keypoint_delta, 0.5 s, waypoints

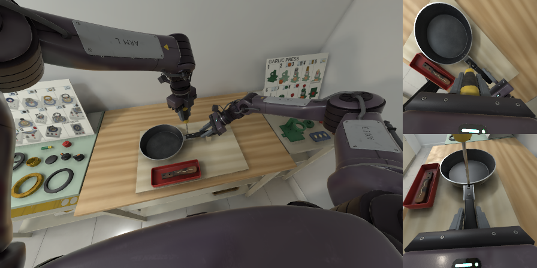R 7 562 424, -75 64 -15, -20 0 98, 28. L -71 418 409, 1 100 2, 64 -2 77, 29. Base. Camera 632, 0 80 60, 100 0 0

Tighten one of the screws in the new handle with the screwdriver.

R500500500494500528506500473 L499503502489501454512500536 B500500500
